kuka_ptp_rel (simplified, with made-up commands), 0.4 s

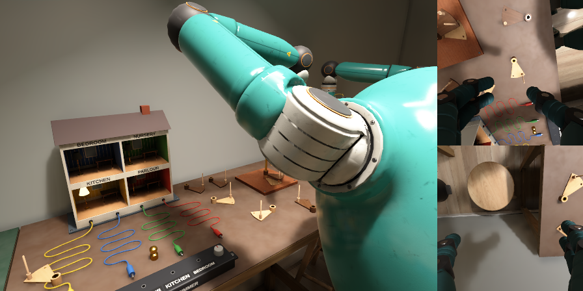R joints 93 95 -56 90 101 -97 -70, 498 -452 958, 0 0 -100, 0 100 0, 126, tips 0 -75 146, 12 74 147, -12 74 147. L joints 144 41 -86 117 -63 85 -99, 335 0 982, 5 14 -99, -93 36 0, 42, tips 0 30 145, 12 -29 147, -12 -29 147. Torso joints 391. Base. Camera -121 504 1183, 81 -52 -29, -55 -84 -2

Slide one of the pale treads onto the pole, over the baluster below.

L: PTP_REL {A1 -10.10, A2 13.31, A3 -6.46, A4 0.91, A5 -9.04, A6 -6.12, A7 -5.31}
L: GRIP(41.6)
